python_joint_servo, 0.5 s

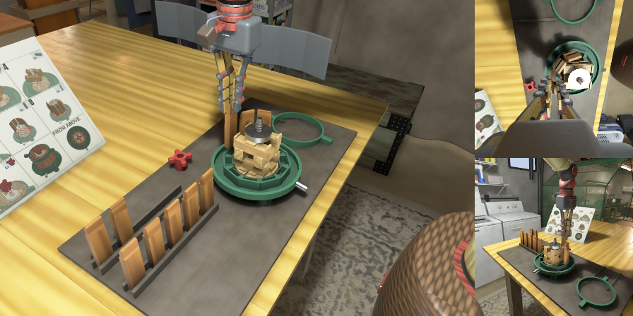R joints -6 8 24 85 0 62 88, 607 64 197, 1 0 -100, -99 -14 -1, 9. Torso joints 276. Camera 196 548 558, 49 -60 -63, -76 -64 2
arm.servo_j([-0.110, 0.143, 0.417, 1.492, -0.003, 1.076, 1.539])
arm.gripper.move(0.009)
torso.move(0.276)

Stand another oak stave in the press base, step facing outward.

arm.servo_j([-0.110, 0.144, 0.432, 1.507, -0.003, 1.056, 1.547])
arm.gripper.move(0.000)
